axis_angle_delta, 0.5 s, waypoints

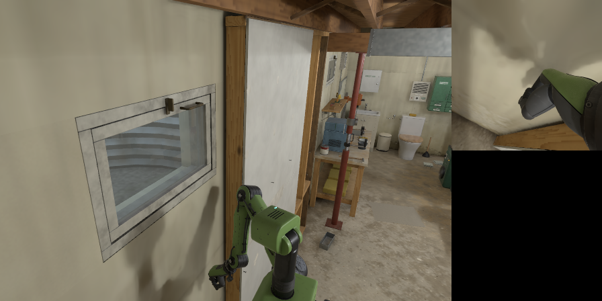R 412 -235 1156, 0 0 -100, 100 0 0, 0, tips 31 52 85, 18 44 123, 6 45 78, -10 40 72. Camera -94 646 2239, 43 -83 -36, -89 -46 0

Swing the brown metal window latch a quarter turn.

position: -0.6 0.7 0.9; rotation: 0.95 0.26 -0.17 4.8; thumb: -0.8 -0.8 -0.2; index: -0.1 0.5 0.0; middle: 0.0 -0.1 -0.4; ring: 0.0 0.0 -0.6
